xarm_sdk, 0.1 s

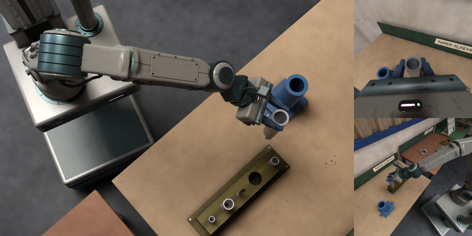R 488 487 345, 60 58 -55, 71 -71 2, 43. Camera 646 108 1478, -23 12 -97, 42 91 1
arm.set_servo_cartesian([488.4, 486.9, 344.6, 178.2, -56.5, 46.6])
arm.set_gripper_position(330)

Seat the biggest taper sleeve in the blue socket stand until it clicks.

arm.set_servo_cartesian([460.8, 519.5, 362.3, 178.9, -57.4, 37.1])
arm.set_gripper_position(249)
